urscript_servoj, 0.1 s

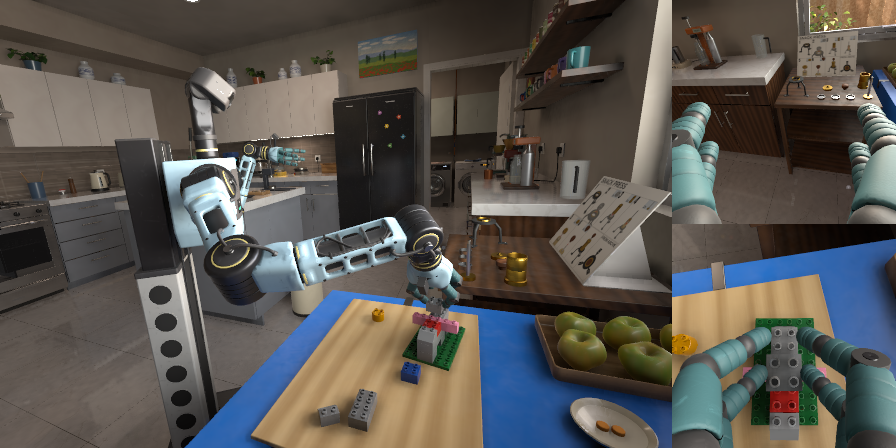R joints 18 63 -3 81 90 -77 40, 531 -445 126, 44 42 -79, 68 -73 0, 19, tips 19 -18 131, 19 17 131, -19 21 132, -19 -22 132. L joints -7 44 71 128 100 -83 68, 377 422 423, 91 -38 -19, -40 -90 -14, 112, tips 19 66 131, 19 -66 131, -19 -66 131, -19 66 131. Torso joints 634. Base. Camera 180 -997 439, 23 95 -23, 97 -25 -6
servoj([0.3066, 1.0916, -0.0455, 1.4214, 1.5664, -1.3357, 0.6947]) # right
rq_move(212) # right
set_thumb([0.019, -0.018, 0.131]) # right
set_index([0.019, 0.017, 0.131]) # right
set_middle([-0.019, 0.021, 0.132]) # right
set_ring([-0.019, -0.022, 0.132]) # right
servoj([-0.1296, 0.7673, 1.2426, 2.2405, 1.7409, -1.4425, 1.1882]) # left
rq_move(0) # left
set_thumb([0.019, 0.066, 0.131]) # left
set_index([0.019, -0.066, 0.131]) # left
set_middle([-0.019, -0.066, 0.131]) # left
set_ring([-0.019, 0.066, 0.131]) # left
set_torso([0.634])
set_base([0.000, 0.000, 0.0000])

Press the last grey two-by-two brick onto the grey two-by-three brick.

servoj([0.3045, 1.0709, -0.0612, 1.4269, 1.5414, -1.3016, 0.7125]) # right
set_index([0.019, 0.018, 0.131]) # right
set_middle([-0.019, 0.009, 0.129]) # right
set_ring([-0.019, -0.010, 0.129]) # right
servoj([-0.1293, 0.7665, 1.2434, 2.2405, 1.7420, -1.4432, 1.1875]) # left
set_base([0.000, 0.000, 0.0002])
